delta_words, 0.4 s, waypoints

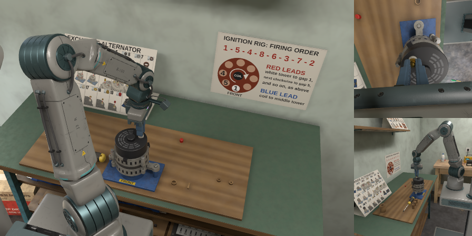R -84 875 905, 0 100 0, -26 0 -97, 9. Base. Camera 1087, 3 67 74, 100 -4 0

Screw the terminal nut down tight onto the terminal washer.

R right 1 cw 5 close 9 B500500500
